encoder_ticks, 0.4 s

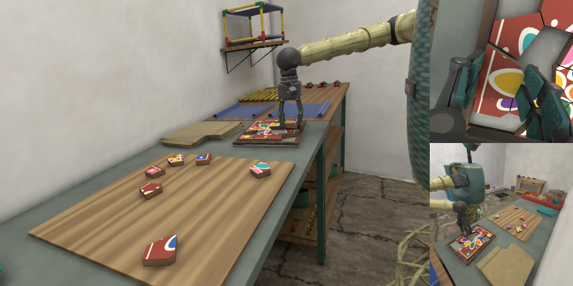R joints 115 92 57 131 84 85 -50, 478 -467 64, 0 -1 -100, 100 -1 0, 53. Torso joints 609. Base. Camera 328 579 344, 41 -86 -31, -91 -38 -13
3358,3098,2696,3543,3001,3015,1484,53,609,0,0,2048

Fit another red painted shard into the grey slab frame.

3357,3097,2694,3543,2999,3012,1484,41,609,0,0,2048
